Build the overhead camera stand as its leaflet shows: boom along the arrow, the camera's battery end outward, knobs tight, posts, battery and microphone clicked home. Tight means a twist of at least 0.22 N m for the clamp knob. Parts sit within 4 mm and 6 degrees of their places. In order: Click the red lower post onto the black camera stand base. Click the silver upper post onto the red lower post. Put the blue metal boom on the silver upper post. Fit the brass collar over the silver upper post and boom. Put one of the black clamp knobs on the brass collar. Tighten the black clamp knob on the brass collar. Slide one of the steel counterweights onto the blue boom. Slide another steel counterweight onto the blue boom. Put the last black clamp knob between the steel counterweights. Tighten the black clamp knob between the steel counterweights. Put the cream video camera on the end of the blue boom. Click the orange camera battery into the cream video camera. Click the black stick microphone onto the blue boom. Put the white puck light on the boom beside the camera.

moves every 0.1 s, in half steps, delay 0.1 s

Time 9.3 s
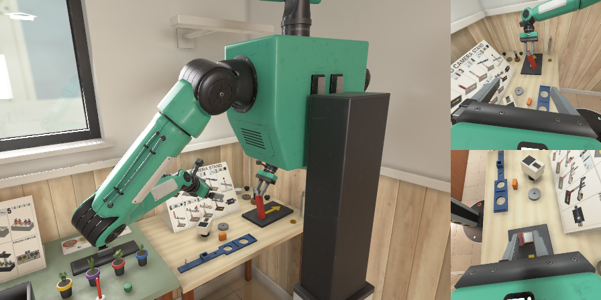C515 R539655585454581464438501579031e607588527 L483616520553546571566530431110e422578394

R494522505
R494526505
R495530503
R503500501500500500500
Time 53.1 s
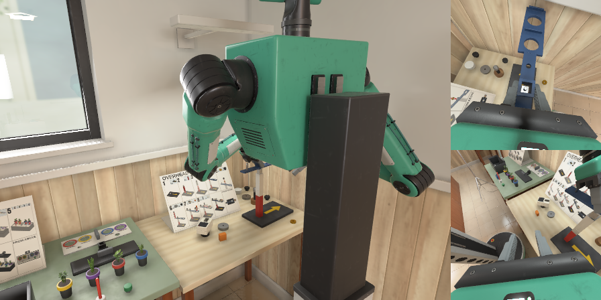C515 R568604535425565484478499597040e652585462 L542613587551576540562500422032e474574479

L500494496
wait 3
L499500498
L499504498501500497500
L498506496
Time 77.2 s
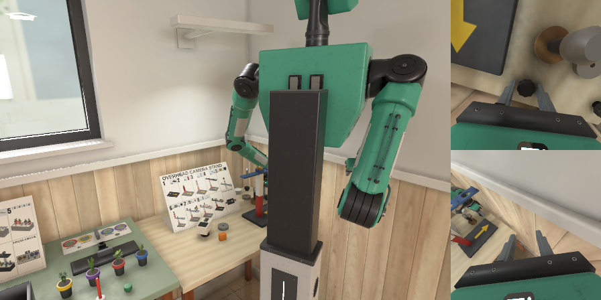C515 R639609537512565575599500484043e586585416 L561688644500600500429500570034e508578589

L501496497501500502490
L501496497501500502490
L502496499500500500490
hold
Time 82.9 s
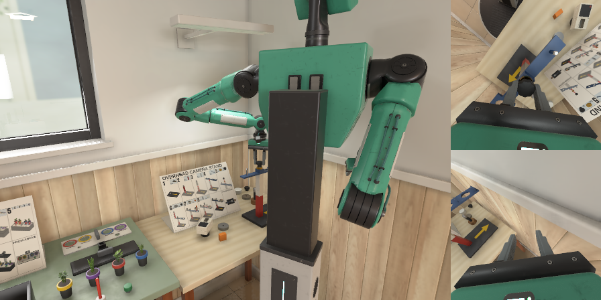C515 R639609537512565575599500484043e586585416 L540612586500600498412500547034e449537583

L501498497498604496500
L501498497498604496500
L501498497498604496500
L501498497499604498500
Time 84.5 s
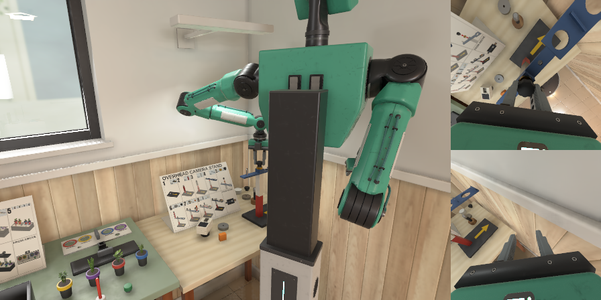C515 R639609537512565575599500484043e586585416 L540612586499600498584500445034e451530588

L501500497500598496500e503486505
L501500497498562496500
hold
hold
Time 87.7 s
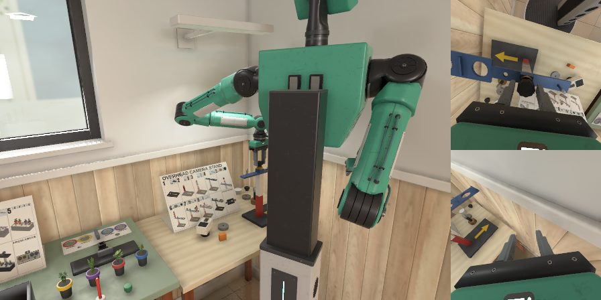C515 R639609537512565575599500484043e586585416 L540612586500600498434498425035e449543579

L501498497501564497465
L501500497501602497500
L501500497501608497500
L501500497501606497500
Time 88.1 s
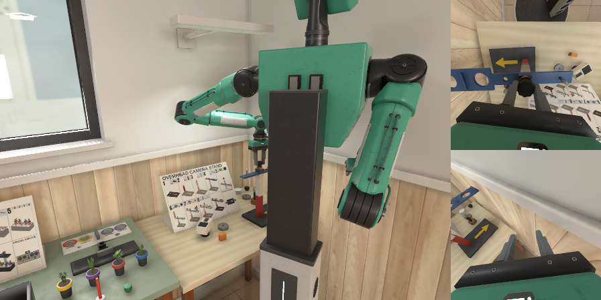C515 R639609537512565575599500484043e586585416 L540612586500600498403499476034e449540581

L501500497501606497500
L501500497501608497500
L501500497500608496500
L501500497500608496500e499476512
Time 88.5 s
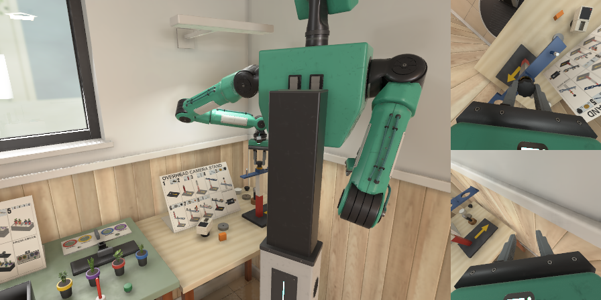C515 R639609537512565575599500484043e586585416 L540612586499600499416500553034e449538583

L501500497498608496500
L501500497498606496500
L501500497496606497500
L500500496496608497500
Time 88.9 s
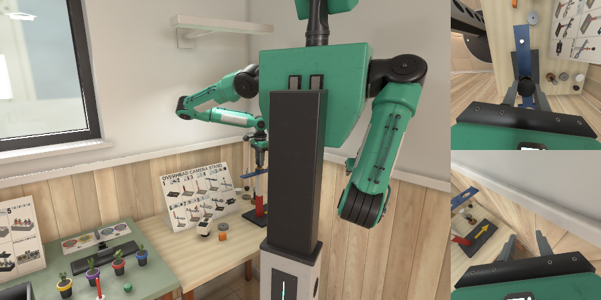C515 R639609537512565575599500484043e586585416 L540612586499600500470500595034e450535584

L500500496496608497500
L500500496497608499500
L500500496497608499500
L501500497497606499500
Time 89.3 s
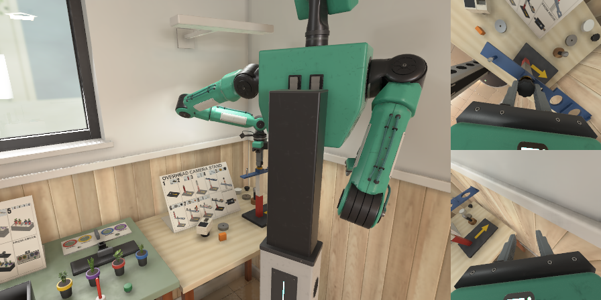C515 R639609537512565575599500484043e586585416 L540612586501600500549500587034e450533586

L501500497498606501500
L499500498498608501500
L499500498500608500500
L499500498500608500500
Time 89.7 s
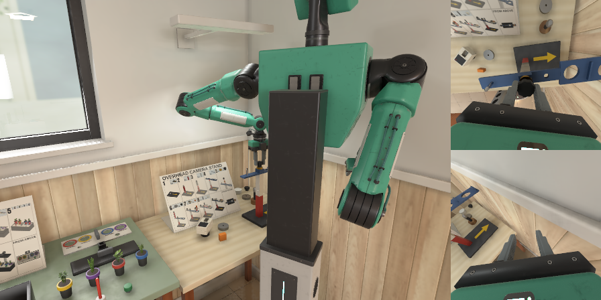C515 R639609537512565575599500484043e586585416 L540612586501600498599499516034e450531587

L501500497500608500500
L501500497500606500500
L501500497502606499500
L501500497501608497500
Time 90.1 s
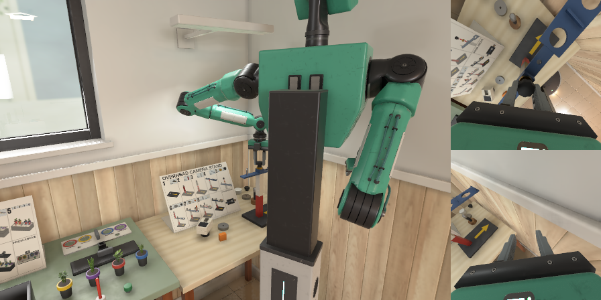C515 R639609537512565575599500484043e586585416 L540612586500600498580499440034e451530588

L501500497499600498500
L501500497499562498500
L501500497499524498500
hold
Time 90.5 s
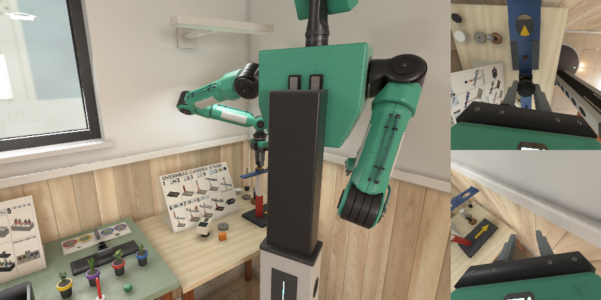C515 R639609537512565575599500484043e586585416 L540612586500600498543499410034e451529589

hold
L501500497500454500512
L501500497500408500500
L501500497500392500500
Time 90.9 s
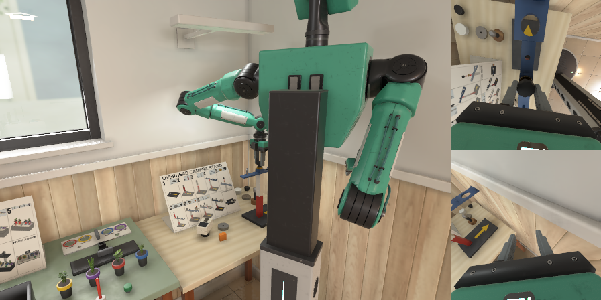C515 R639609537512565575599500484043e586585416 L540612586500600498569499428046e451530588

L501498497500392500500e499498498
L500498496500392500500
L501496497501392502500
L503498496499392503500
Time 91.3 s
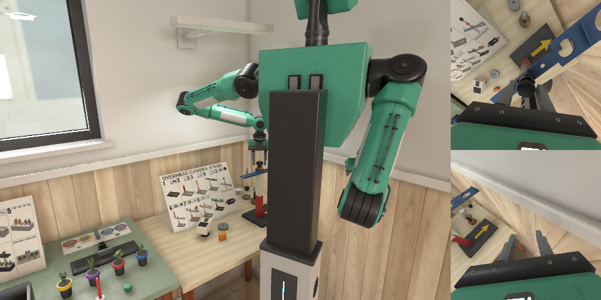C515 R639609537512565575599500484043e586585416 L540612586500600498600500501046e451530587

L503498496499392503500
L501498497501392502500
L500498496501394502500
L501498497500394500500
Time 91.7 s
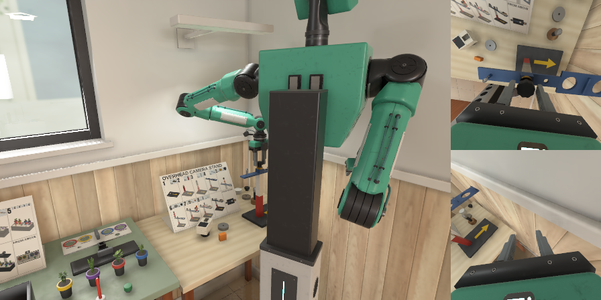C515 R639609537512565575599500484043e586585416 L540612586500600498569501573046e450532586

L501498497500392500500
L501498497501392502500
L501498497499394503500
L501498497499392503500
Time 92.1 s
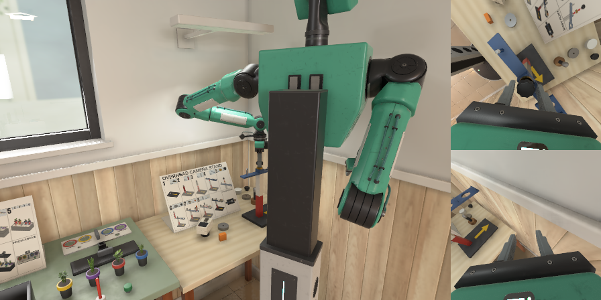C515 R639609537512565575599500484043e586585416 L540612586500600498505502600046e450533585

L501498497501392502500
L501498497501392502500
L501498497500394500500
L501500497500394500500
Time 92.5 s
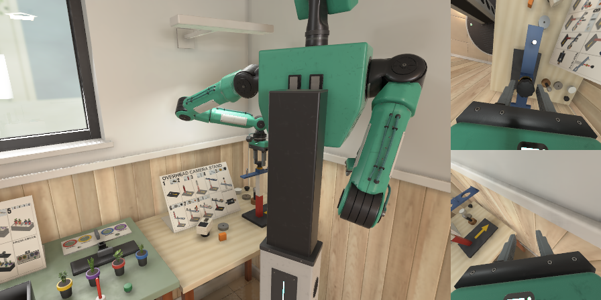C515 R639609537512565575599500484043e586585416 L540612586500600498424501565046e449536583

L501500497501392502500
L501498497501392502500e500508496
L501498497501392502500
L500498496500392500500
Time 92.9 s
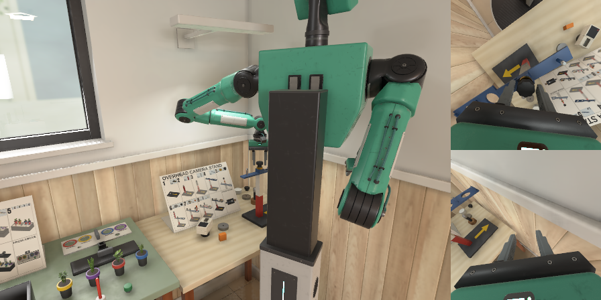C515 R639609537512565575599500484043e586585416 L540612586500600499400500490046e449539582

L500498496500394500500
L501498497500394500500
L501498497501408502460
L501498497500482500460
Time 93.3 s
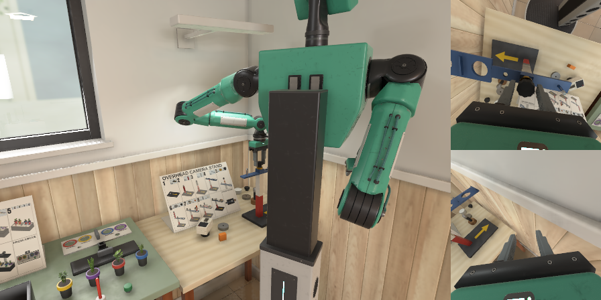C515 R639609537512565575599500484043e586585416 L540612586500600498435499424044e448542579

L501498497500562500460
L501498497500600500490
L501498497499608498490
L501498497501608497490
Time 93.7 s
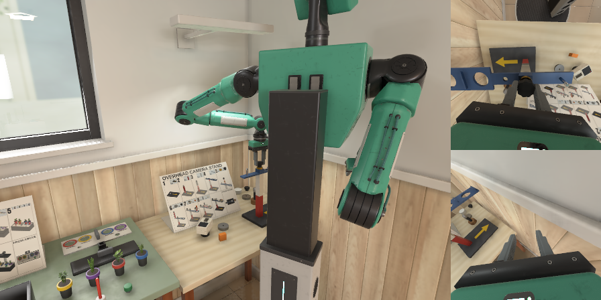C515 R639609537512565575599500484043e586585416 L540612586500600498406499465034e449540580

L501498497501606497500
L501498497501606497500
L501498497501608497500
L501498497501608497500
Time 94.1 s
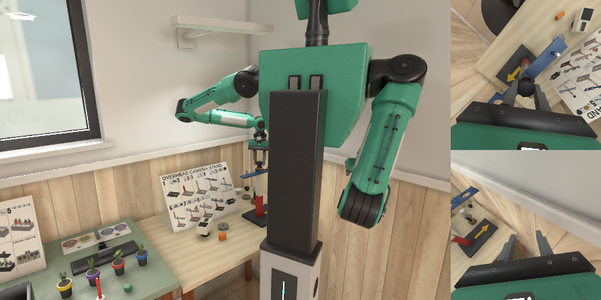C515 R639609537512565575599500484043e586585416 L540612586499600498410500543034e449538582

L501498497498608496500
L500498496498608496500
L500498496498606496500
L501498497496606497500
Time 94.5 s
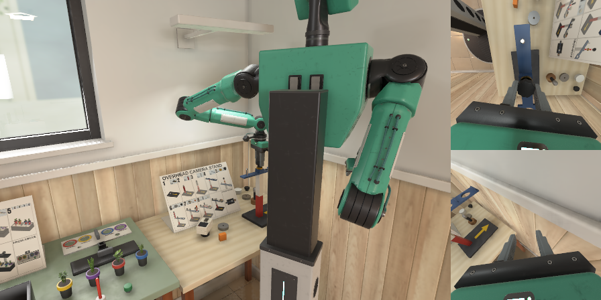C515 R639609537512565575599500484043e586585416 L540612586500600499469500595034e450536584

L500498496497608499500
L500498496497608499500e503484510
L499498498497606499500
L499498498497606499500
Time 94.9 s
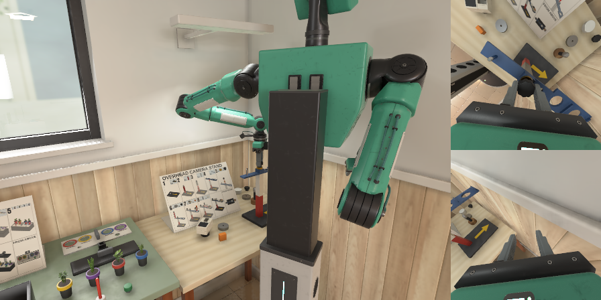C515 R639609537512565575599500484043e586585416 L540612586501600499556501583034e450532586

L498498496500608500500
L499498498500608500500
L499500498500608500500
L501500497500608500500
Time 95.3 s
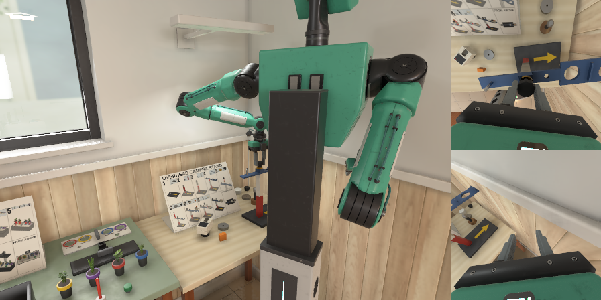C515 R639609537512565575599500484043e586585416 L540612586501600498596500527034e450531587

L501500497500608500500
L501500497500606500500
L501500497501606497500
L501500497501608497500
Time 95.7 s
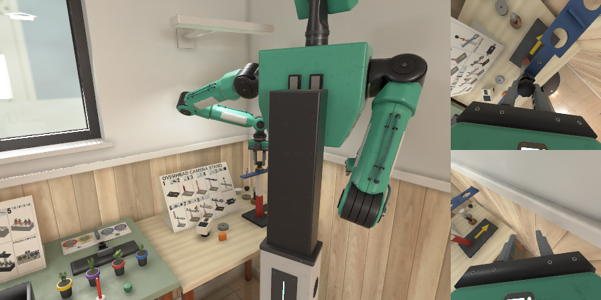C515 R639609537512565575599500484043e586585416 L540612586500600498586499450034e451530588

L501500497499600498500
L501500497499562498500
L501500497499522498500
L501500497499504498500
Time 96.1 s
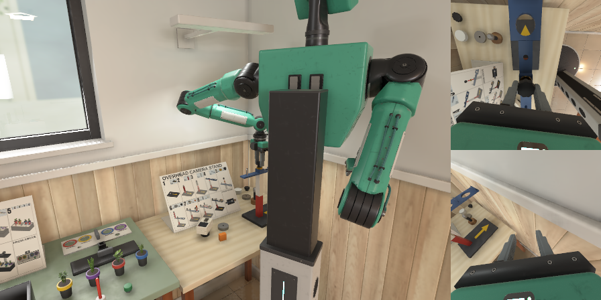C515 R639609537512565575599500484043e586585416 L540612586499600499545499411034e451529589

hold
L501500497499492498512
L501500497499454498500
L501498497500414500500
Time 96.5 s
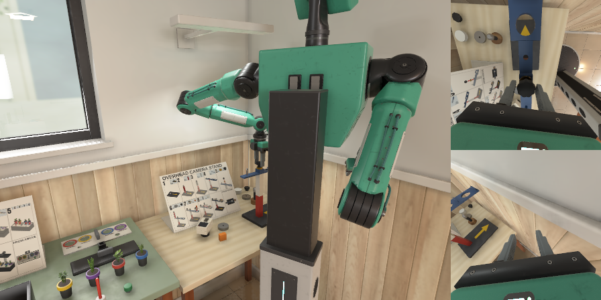C515 R639609537512565575599500484043e586585416 L540613586500600499549499413046e451529589

L503496496500396500500
L503498496500394500500
L500498496498394501500
L501498497499394503500
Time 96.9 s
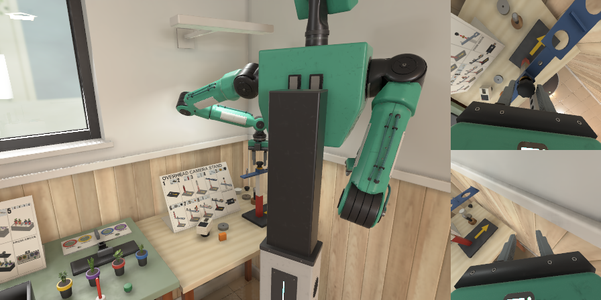C515 R639609537512565575599500484043e586585416 L540613586501600498596499472046e451530588

L501498497501392502500e500502500
L501498497501392502500
L501498497501394502500
L503498496500394500500
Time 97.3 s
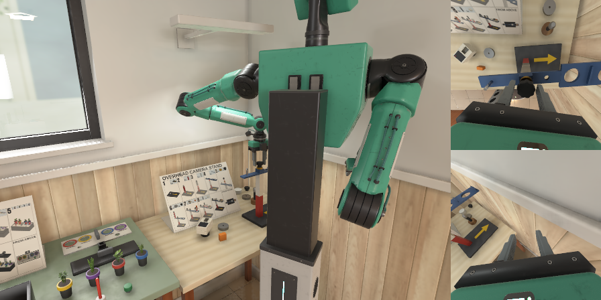C515 R639609537512565575599500484043e586585416 L540612586500600499582501558046e450532587

L501498497500392500500
L500498496499392503500
L501498497499394503500
L501500497501394502500
